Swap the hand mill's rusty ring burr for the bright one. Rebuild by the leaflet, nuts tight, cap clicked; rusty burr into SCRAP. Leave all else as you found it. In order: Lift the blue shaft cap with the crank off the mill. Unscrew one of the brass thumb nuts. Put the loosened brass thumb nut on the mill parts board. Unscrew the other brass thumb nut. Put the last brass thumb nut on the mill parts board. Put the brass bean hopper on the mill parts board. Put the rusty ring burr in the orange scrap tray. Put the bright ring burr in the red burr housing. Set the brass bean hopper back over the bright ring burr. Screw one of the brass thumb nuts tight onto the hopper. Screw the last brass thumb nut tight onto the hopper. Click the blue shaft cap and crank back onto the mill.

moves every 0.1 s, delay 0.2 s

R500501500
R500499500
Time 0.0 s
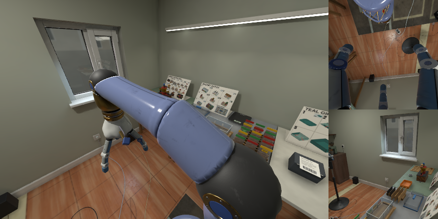C531 R460589319500600500400500490142t500418647i571541647m429541647e521545267 E494530

R500494500e499493501
R500487500e500484500
R501480500e500478500
R501476500e499478501
R500474500e498479502
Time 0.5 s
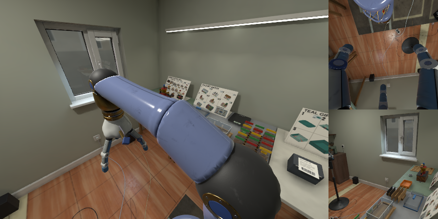C531 R460588319500600500400500490142t500418647i571541647m429541647e521546267 E494530

R500478500e498479501
R500481500e499479500
R500480499e500479501
R500480500e500479501
R501481500e499479500
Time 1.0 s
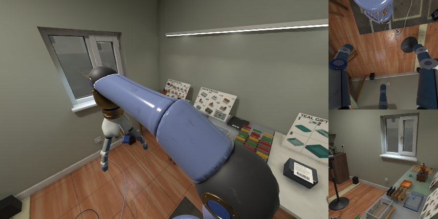C531 R460587319500600500401500490142t500418647i571541647m429541647e521546267 E494530

R500480500e499479500
R500480500e500479501
R500483500e500479500
R501488500e501479499
R500494499
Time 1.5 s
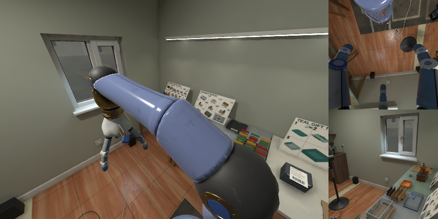C531 R460587319500600500400500490142t500418647i571541647m429541647e521546268 E494530

hold
hold
hold
hold
hold
B503502499
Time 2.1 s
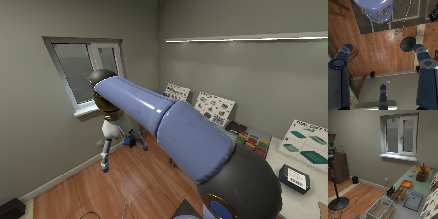C531 R460589319500600500400500490142t500418647i571541647m429541647e521545267 E494530

B507504497
B511506495
B514509494
B518511492
B523513491
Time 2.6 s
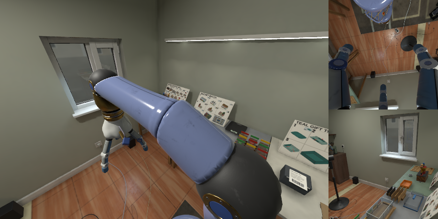C530 R460589319500600500400500490142t500418647i571541647m429541647e522545267 E494530

B527515489
B529517488
R500501500 B532519486
B536521485
B539523484
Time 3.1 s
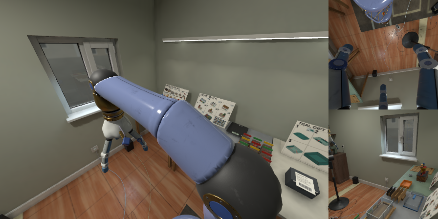C530 R460589319500600500400500490142t500418647i571541647m429541647e522545266 E494530

B542524483
B544525482
B546526481
B547527480
B548528480
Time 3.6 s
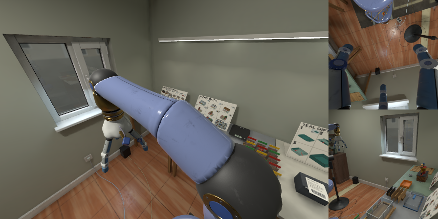C530 R460589319500600500400500490142t500418647i571541647m429541647e523545265 E494530

B550529479
B552531478
B552529478
B550527479
B551529479
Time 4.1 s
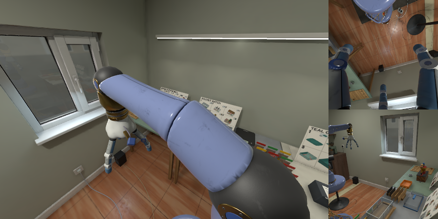C531 R466588316500600500400500490142t500418647i571541647m429541647e533543258 E494530

B551530479
B550529479
B549528480
B548528481
B546527481
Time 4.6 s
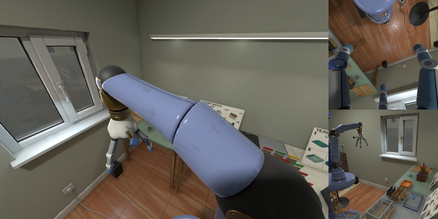C531 R467587315500600500400500490142t500418647i571541647m429541647e536542257 E494530

B543525482
B541523483
B538522484
B535520484
B530517485
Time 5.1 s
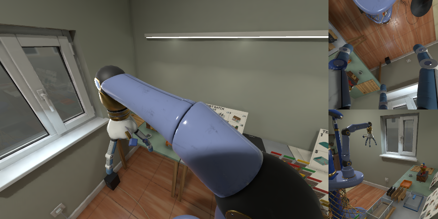C531 R465587315499600500400499490142t500418647i571541647m429541647e531542256 E494530

B529518488
B527515489
B523513491
B518511493
B514509494
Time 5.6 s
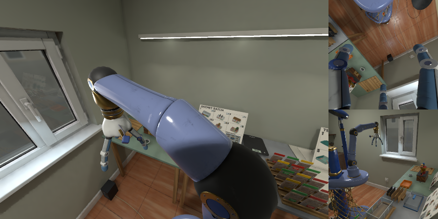C531 R459588319500600500400500490142t500418647i571541647m429541647e521543266 E494530

B511507496
B507504498
hold
B502503498
B506509496
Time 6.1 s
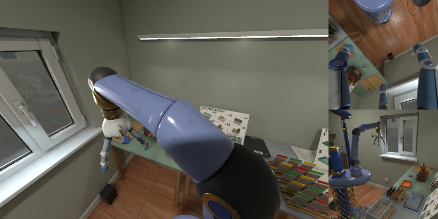C531 R460588319500600500400500490142t500418647i571541647m429541647e522543267 E494530

B511515494
B515519492
B518524489
B522530486
B527535484
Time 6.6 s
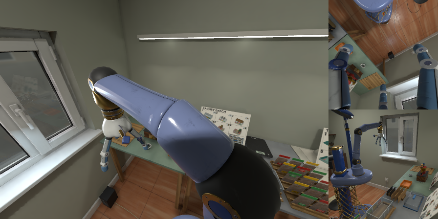C530 R460587319500600500400500490142t500418647i571541647m429541647e522543267 E494530

B531540483
B533544481
B536547479
B539550477
B542553476
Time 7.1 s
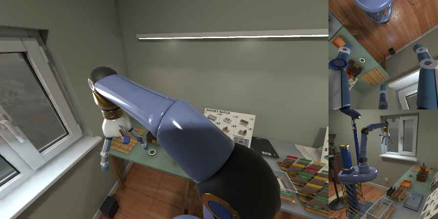C530 R460587319500600500400500490142t500418647i571541647m429541647e524543266 E494530

B543555475
B544557475
B545558474
B546558474
B545558474
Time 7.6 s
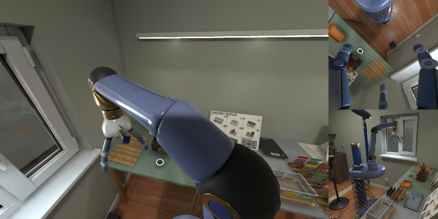C530 R460587319500600500400500490142t500418647i571541647m429541647e524543265 E494530

B545557474
B544556475
B542555476
B540552477
B538549478
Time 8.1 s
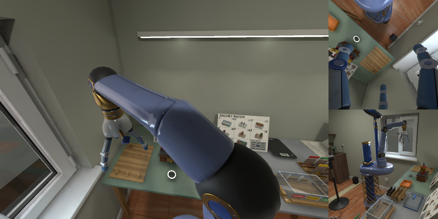C531 R460587319500600500400500490142t500418647i571541647m429541647e524543265 E494530

B536546479
B533543481
B529538483
B526533485
B522529487
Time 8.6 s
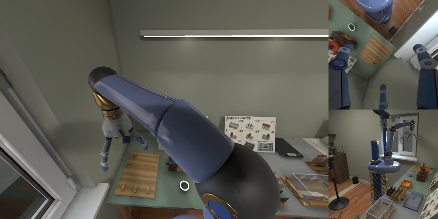C531 R460587319500600500400500490142t500418647i571541647m429541647e524543266 E494530

B518524489
B513518492
B509512495
B505507497
hold
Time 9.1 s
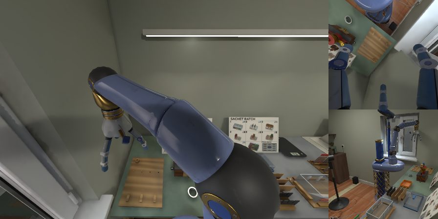C531 R460587319500600500400500490142t500418647i571541647m429541647e522543267 E494530

hold
hold
hold
hold
E503507
E512526
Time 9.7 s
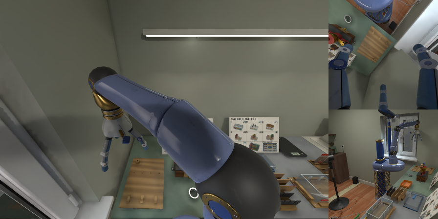C531 R460587319500600500400500490142t500418647i571541647m429541647e521543267 E494530

E521545
E523550
E517536
hold
hold
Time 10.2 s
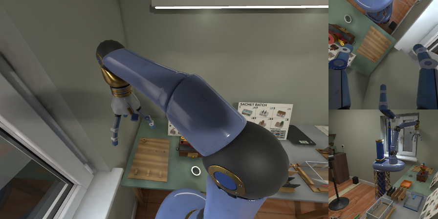C540 R467583322500600500400500498142t500418647i571541647m429541647e524539266 E499540

hold
hold
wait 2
R509503504500503500500t500503500i497498500m503498500
R520507510500507500500t500509500i492496500m508496500
R531512516500512500500t500512500i490494500m510494500
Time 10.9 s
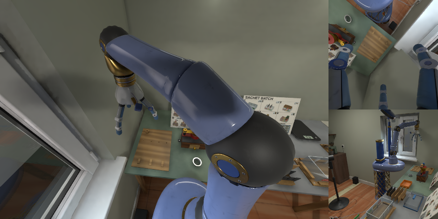C542 R469582323500600500400500500142t500418647i571541647m429541647e525538266 E500542

R538515520500515500500t500510500i491495500m509495500
R543516521500516500500t500508500i491495500m509495500
R545517522500517500500t500506500i491495500m509495500
R545517523500518500500t500505500i491495500m509495500
R545517523500518499500t500506500i491494500m509495500
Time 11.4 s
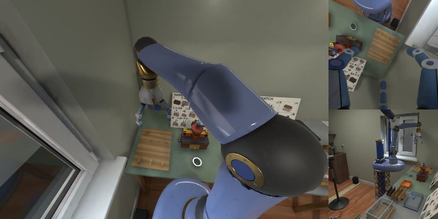C542 R488589333499600500403499525116t500433647i557533647m443533647e530537264 E500542

R545518523500517499500t500507500i491494500m509494500
R545518523501517499500t500508500i491494500m509494500
R545517523501517499500t500508500i490495500m510494500
R545516523500517499500t500508500i490494500m510494500
R545517523500517500500t500508500i490494500m510494500
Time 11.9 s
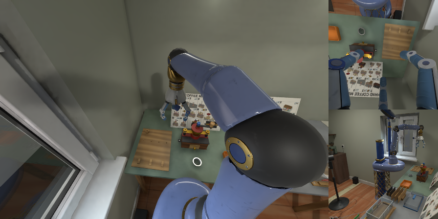C542 R512599345499600500416499554088t500444647i543525647m457525647e533537265 E500542

R544518523501517500500t500508500i489494500m511494500
R544517523501517499500t500510500i489494500m511494500
R545517523500518499500t500512500i495497500m505497500
R545518524500518499500t500512500i496498500m504498500
R542519522501517499500t500506499i498499499m502499499
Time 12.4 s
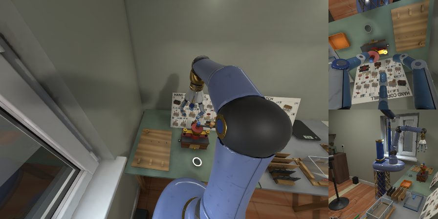C542 R537608358499600499437500578055t500457647i528516647m472516647e533539275 E500542

R534524517501513499500t500510497i485491494m515491494
R524528512501509500500t500503500i499499500m501499500
R512524507501505500500t500507499i493496498m507496498
R504517503t500518493i482490490m518490490
R500509500t500501500i504503501m496503501
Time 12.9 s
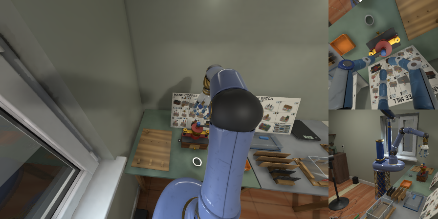C542 R555621367499600499458500591035t500470646i520511645m480511645e535544289 E500542

Rt500495502
hold
R500499500
hold
hold
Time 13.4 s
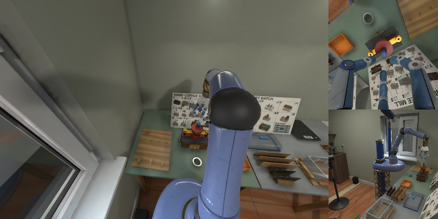C542 R555625367500600500459500591039t500472646i523514646m477514646e535544290 E500542

hold
R500504501
R500510501
R499524502
R499535503
R500533503
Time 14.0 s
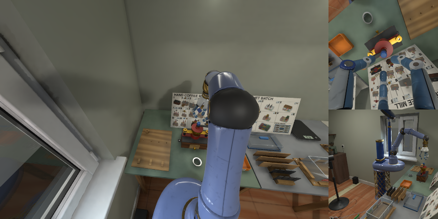C542 R555628368500600500459500591041t500471646i524514646m476514646e535545291 E500542

R500524501e495505509
R500516500e495504506
R499510500e498502504
R500505500e500501502
hold
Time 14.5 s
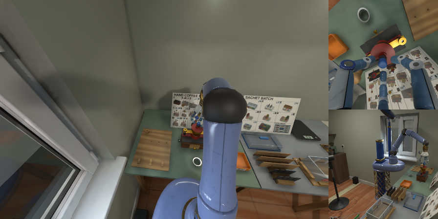C542 R555642369499600500459500591041t500471646i524514646m475514646e534547296 E500542

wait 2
Rt500504500i497498500m503498500
hold
Rt500504500i497498500m504498500
Rt500504500i497498500m504498500
Rt500504500i497498500m504498500
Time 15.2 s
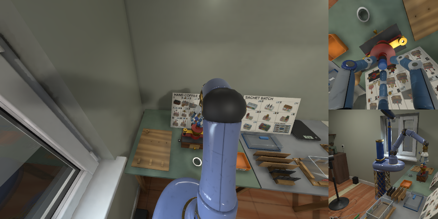C542 R555642369500600500459500591035t500474646i522513646m478513646e533548296 E500542

Rt500504500i497498500m504498500
Rt500504500i496498500m504498500
Rt500504500i496498500m504498500
Rt500504500i496498500m504498500
Rt500499500i496498500m504497500
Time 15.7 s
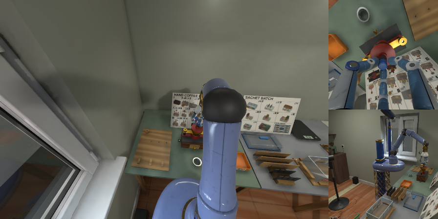C542 R555642369500600500459500591024t500480646i518510646m483510646e533548296 E500542

R500500500t500499500i496498500m501499500
Ri496497500m499500500
Rt500510496i490494495m511494494
Rt500519491i481488487m522487486
Rt500519491i480488486m523487486
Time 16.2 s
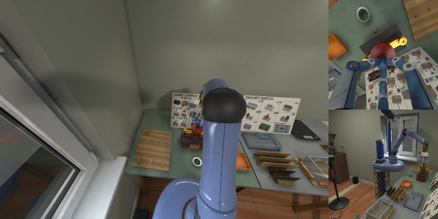C542 R555642369500600500459500591019t500480647i514508647m485509647e533548296 E500542

Rm521487486
Rm520488487
hold
hold
hold
hold
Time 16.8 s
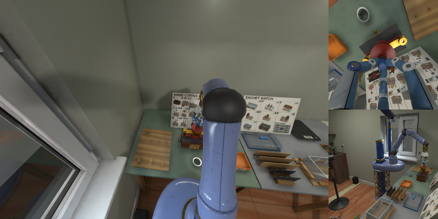C542 R555643369499600500459500591015t500483646i512507646m487508646e533548296 E500542

hold
R500498500
hold
Ri482488487m519487487
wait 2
R500494500500500498500
R500488500500500497500
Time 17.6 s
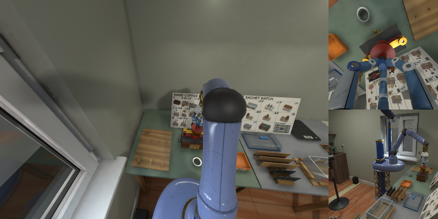C542 R555642369499600500459500591015t500483646i512507645m487507646e533548296 E500542

R499479500
R500472500t500519490i481488487m521486486
R499470500t500521488i478486484m523485483
R497473500t500518491i482488488m519487487
R497470500t500519490i481488487m520486486
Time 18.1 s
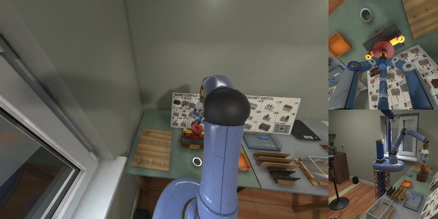C542 R555633369502600500459501591015t500483646i512507645m487507646e533546294 E500542

R498466500t500521488i478486484m523485483
R491463502t500524486i476484481m526483480
R481466505i475484480m527482479
R466479509t500524486
R455494511
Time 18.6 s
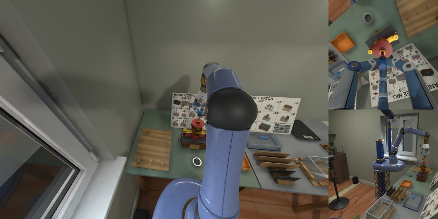C542 R551616369502600500459500591014t500483646i512507645m488507646e533544290 E500542

R450504513
R450507512
R451509512
R451512512500500500500
R451515512
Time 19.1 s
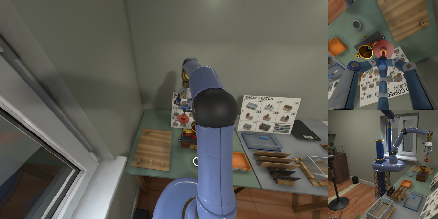C542 R527615375502600500459501591014t500483646i511507645m488507646e527546293 E500542

R451517511
R452517511t500525485i476483481
R453517511
R453518512
R453518512e474523516
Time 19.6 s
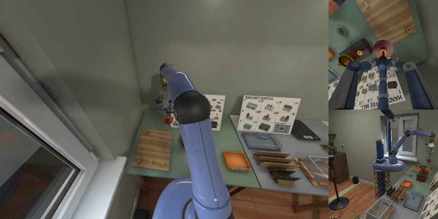C542 R501624382503600499459502591014t500483646i512507645m488507646e517553301 E500542

R453519511
R454521510
R459527510
R463531509
R471532507
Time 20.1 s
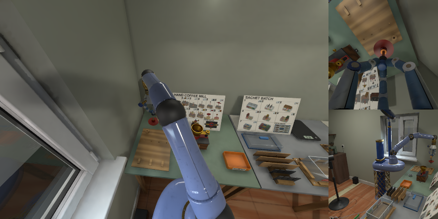C542 R476635387503600499459502591014t500483646i512507645m488507645e504567310 E500542

R480529505501500500500
R489521503
R494512502
R497505501
Ri477483481m526482479
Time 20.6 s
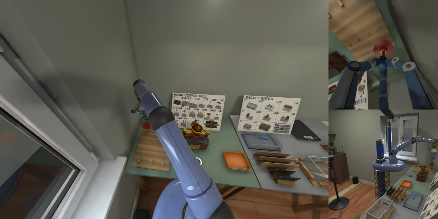C542 R464651390503600499459502591014t500483646i512507645m488507646e497580316 E500542

hold
hold
hold
hold
hold
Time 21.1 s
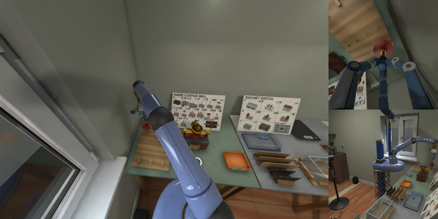C542 R463652390502600500459501591014t500483646i512507645m488507645e496581317 E500542

hold
R500499499
R500501498
R499503497
R499503497t499525485i477483482
R500503498
R500503499
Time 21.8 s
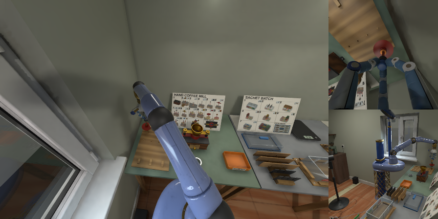C542 R463653390502600500459501591014t500483646i512507645m488507645e496580316 E500542

R500504500
R500505500
R500504500
R500504499
R500504499
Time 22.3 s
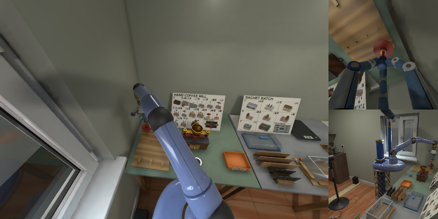C542 R463656389502600500459501591014t500483646i512507645m488507645e496581316 E500542

R500504500
R500504500t499525485i478483483m525481480
R501503500
hold
hold
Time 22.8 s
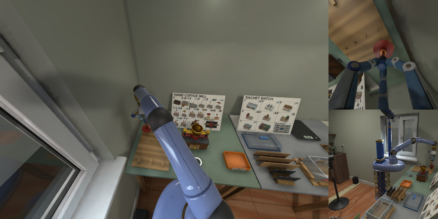C542 R463659389502600500459501591014t500483646i512507645m488507645e495581316 E500542

Rt499523486i480485485m524483482
R500500500t500511495i490492494m511492493
Rt500499500i500500501m500500501
Rt500499500i501500500m499500500
Rt500499500i501501500m499501500
R500499499t500499499i501501499m499501499
R500491499t500497499i503502499m497501499
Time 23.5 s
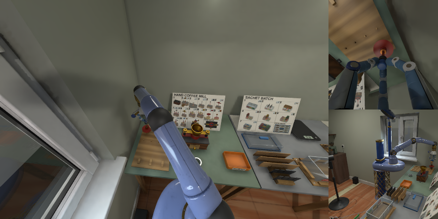C542 R463659390502600500459501591019t500480647i514507646m486508647e495582317 E500542

R501480499t500497499m497501499
R509470498t500498500
R519465495t500500501i503502501m497502501
R532468491t500500501i503502501m497502501
R543476488
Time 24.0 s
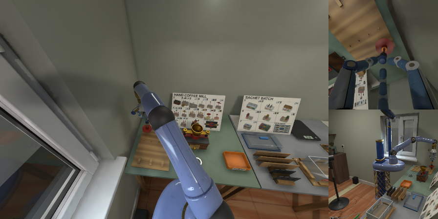C542 R465650389502600500459501591025t500477646i517509645m483509645e497578315 E500542

R549487487499500501500i502501501
R551495487m499501500
R551502487i501501501
R551507486t500499500
R550511486500500500500
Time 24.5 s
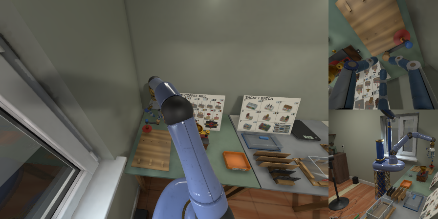C542 R489641383501600500459500591030t500477647i520511646m480511646e508561307 E500542

R550513487e516488491
R549515487
R548516487499500500500
R548516487
R547517487
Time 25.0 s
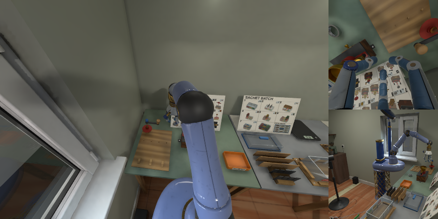C542 R516648376500600500459500591031t500476647i520512647m480512646e519553301 E500542

R537520490500500500500
R525523493
R513521496
R504516499
R500508500
